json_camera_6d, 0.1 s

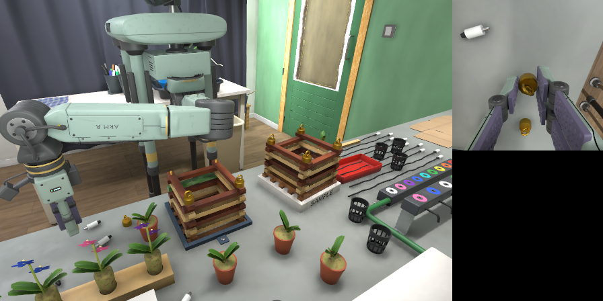R -351 166 566, 2 88 47, -62 -36 69, 22. Base. Camera 471, -1 -89 -46
{"arm": {"position": [-0.351, 0.166, 0.566], "rotation": [-0.781, 0.303, -0.546, -0.624, -0.358, 0.695], "gripper": 0.022}, "base": [0.000, 0.000, 0.000]}

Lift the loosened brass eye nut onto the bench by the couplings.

{"arm": {"position": [-0.350, 0.199, 0.582], "rotation": [-0.856, 0.250, -0.452, -0.517, -0.388, 0.764], "gripper": 0.018}, "base": [0.000, 0.000, 0.000]}
